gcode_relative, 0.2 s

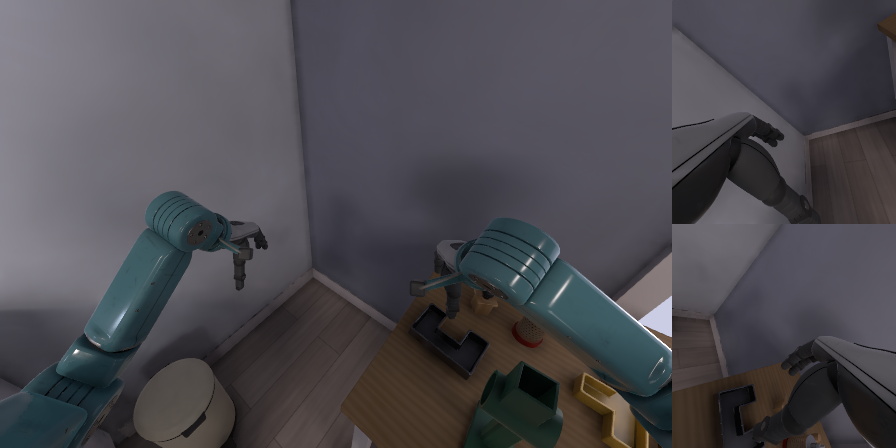R 476 -133 217, 5 -13 -99, 100 4 5, 80, tips 15 -1 124, 21 94 126, 4 95 125. L 504 262 182, 0 0 -100, -100 0 0, 96, tips 15 12 123, 21 -106 124, 4 -106 125. Base. Head 10 39. Camera 150 14 603, 77 13 -62, 17 -99 0

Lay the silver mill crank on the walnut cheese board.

T1 G91 G1 X20.0 Y-11.7 Z-7.1 A-7.3 B-2.7 C2.8 S60.3
T1 M100 (thumb) 0.1 9.4 0.5
T1 M100 (index) 0.0 -7.1 0.2
T1 M100 (middle) 0.0 -8.3 0.0
